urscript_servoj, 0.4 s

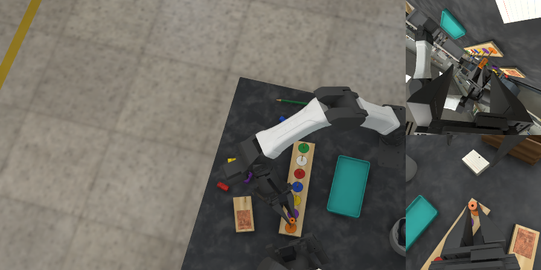R joints 30 39 81 72 46 73, 317 17 77, -48 53 -70, 74 67 0, 15. L joints 17 -12 132 31 35 -25, 271 98 110, 2 -87 -50, 85 28 -45, 75. Camera 342 571 1801, 13 -40 -91, -98 -17 -7
servoj([0.5181, 0.6831, 1.4151, 1.2574, 0.8042, 1.2703]) # right
rq_move(205) # right
servoj([0.3034, -0.2121, 2.3068, 0.5413, 0.6059, -0.4293]) # left
rq_move(0) # left

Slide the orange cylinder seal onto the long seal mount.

servoj([0.5181, 0.6832, 1.4394, 1.2202, 0.8036, 1.2712]) # right
rq_move(239) # right
